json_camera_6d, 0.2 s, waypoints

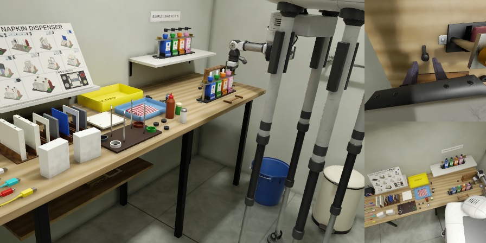R 325 -286 2169, -8 92 38, -45 30 -84, 36. Base. Camera 581, 8 -92 -38
{"arm": {"position": [0.325, -0.286, 2.169], "rotation": [0.888, 0.242, -0.390, -0.451, 0.304, -0.839], "gripper": 0.036}, "base": [0.000, 0.000, 0.000]}

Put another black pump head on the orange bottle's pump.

{"arm": {"position": [0.324, -0.272, 2.175], "rotation": [0.889, 0.238, -0.392, -0.450, 0.298, -0.842], "gripper": 0.036}, "base": [0.000, 0.000, 0.000]}
